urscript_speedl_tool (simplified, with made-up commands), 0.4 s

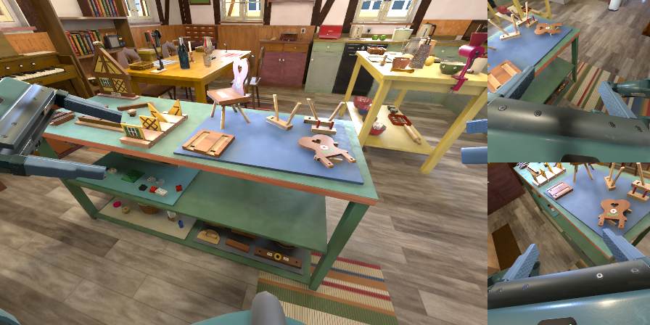R 342 142 240, -61 50 62, 72 1 70, 110. L -213 151 251, 82 48 30, 20 25 -95, 110. Base. Head 6 38. Camera 424, 0 61 79, 100 0 0

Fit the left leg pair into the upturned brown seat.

right: speedl(in_tool([0.000, 0.000, 0.000, 0.00, 0.00, 0.00]), a=5)
right: rq_move(0)
left: speedl(in_tool([0.000, 0.000, 0.000, 0.00, 0.00, 0.00]), a=5)
left: rq_move(0)
set_base([0.160, -0.085, 0.296])
set_head([0.00, 0.00])
